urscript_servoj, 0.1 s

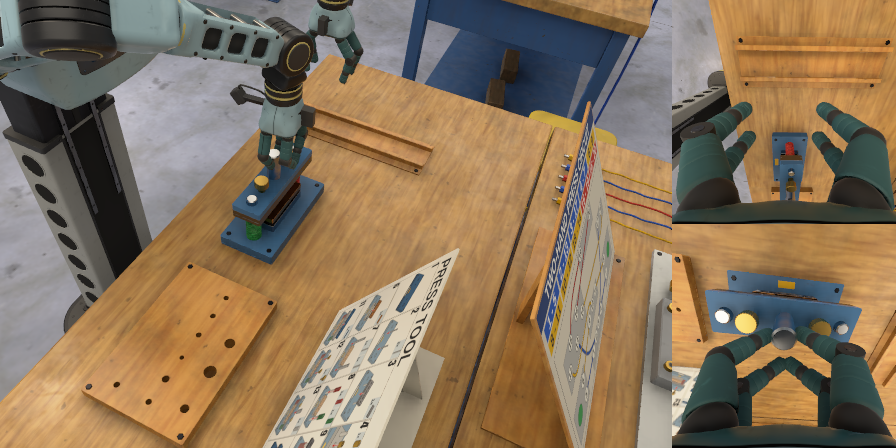R joints 121 7 -124 94 -57 63 152, 437 5 156, 0 0 -100, -12 99 0, 19, tips 17 -17 130, 19 18 130, -19 7 127, -19 -4 127. L joints 112 70 -106 123 -82 90 52, 398 263 191, 0 0 -100, 100 1 0, 66, tips 19 41 131, 19 -41 131, -19 -41 131, -19 41 131. Torso joints 744. Camera 791 -629 803, -24 62 -74, 90 43 7
servoj([2.1197, 0.1271, -2.1623, 1.6423, -0.9914, 1.0938, 2.6513]) # right
rq_move(213) # right
set_thumb([0.017, -0.017, 0.130]) # right
set_index([0.019, 0.018, 0.130]) # right
set_middle([-0.019, 0.007, 0.127]) # right
set_ring([-0.019, -0.004, 0.127]) # right
servoj([1.9467, 1.2183, -1.8474, 2.1440, -1.4261, 1.5664, 0.9151]) # left
rq_move(104) # left
set_thumb([0.019, 0.041, 0.131]) # left
set_index([0.019, -0.041, 0.131]) # left
set_middle([-0.019, -0.041, 0.131]) # left
set_ring([-0.019, 0.041, 0.131]) # left
set_torso([0.744])

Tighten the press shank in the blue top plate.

servoj([2.1210, 0.1258, -2.1632, 1.6412, -0.9893, 1.0944, 2.6602]) # right
rq_move(203) # right
set_thumb([0.017, -0.020, 0.130]) # right
set_index([0.019, 0.021, 0.130]) # right
set_middle([-0.019, 0.010, 0.127]) # right
set_ring([-0.019, -0.007, 0.127]) # right
rq_move(103) # left
set_thumb([0.019, 0.042, 0.131]) # left
